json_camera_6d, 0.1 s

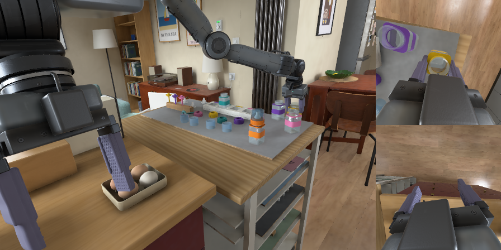R -111 85 233, 30 95 10, -55 26 -79, 94. L 506 -77 1021, 29 80 53, 67 23 -70, 51. Base. Camera 436, -7 -93 -37
{"right": {"position": [-0.111, 0.085, 0.233], "rotation": [0.779, -0.177, -0.601, -0.552, 0.260, -0.793], "gripper": 0.094}, "left": {"position": [0.506, -0.077, 1.021], "rotation": [0.683, -0.558, 0.470, 0.672, 0.228, -0.705], "gripper": 0.051}, "base": [0.000, 0.000, 0.000]}

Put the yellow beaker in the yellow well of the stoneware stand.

{"right": {"position": [-0.111, 0.085, 0.233], "rotation": [0.779, -0.177, -0.601, -0.552, 0.260, -0.792], "gripper": 0.094}, "left": {"position": [0.503, -0.115, 1.008], "rotation": [0.684, -0.558, 0.470, 0.671, 0.229, -0.705], "gripper": 0.046}, "base": [0.000, 0.000, 0.000]}
